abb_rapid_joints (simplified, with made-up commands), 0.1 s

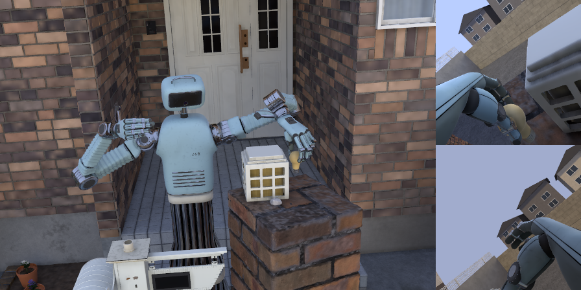R joints 26 61 25 141 -102 44 -80, 369 -118 1626, -2 100 -3, 95 3 32, 108, tips 16 23 126, 25 155 127, 7 155 127, -11 156 122, -28 156 103. L joints -48 110 76 107 80 -78 51, 443 429 1479, 0 0 -100, -90 -43 0, 46, tips 16 -59 128, 25 -122 127, 6 -122 128, -11 -116 122, -27 -118 106. Torso joints 637. Camera 2030 88 2122, -94 3 -34, 5 100 -6
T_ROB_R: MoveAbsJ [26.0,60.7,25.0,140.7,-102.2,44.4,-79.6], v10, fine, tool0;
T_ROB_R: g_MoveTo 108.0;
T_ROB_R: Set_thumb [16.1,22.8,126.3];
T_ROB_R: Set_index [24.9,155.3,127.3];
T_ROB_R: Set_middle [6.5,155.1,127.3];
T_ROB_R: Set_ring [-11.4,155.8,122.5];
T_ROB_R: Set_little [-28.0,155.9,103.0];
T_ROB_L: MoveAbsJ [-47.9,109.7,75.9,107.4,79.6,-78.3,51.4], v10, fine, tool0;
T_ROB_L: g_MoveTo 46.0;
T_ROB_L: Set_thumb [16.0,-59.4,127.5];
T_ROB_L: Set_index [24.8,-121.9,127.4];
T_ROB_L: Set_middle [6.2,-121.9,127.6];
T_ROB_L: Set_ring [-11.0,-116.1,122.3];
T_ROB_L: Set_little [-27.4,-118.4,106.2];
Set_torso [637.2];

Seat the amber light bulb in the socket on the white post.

T_ROB_L: MoveAbsJ [-47.1,110.4,76.3,106.1,80.3,-79.3,50.5], v80, fine, tool0;
T_ROB_L: g_MoveTo 31.2;
T_ROB_L: Set_thumb [17.0,-69.2,126.7];
T_ROB_L: Set_index [23.9,-111.2,126.4];
T_ROB_L: Set_middle [6.2,-115.4,126.6];
T_ROB_L: Set_ring [-11.0,-116.7,122.3];
T_ROB_L: Set_little [-27.4,-118.7,106.2];
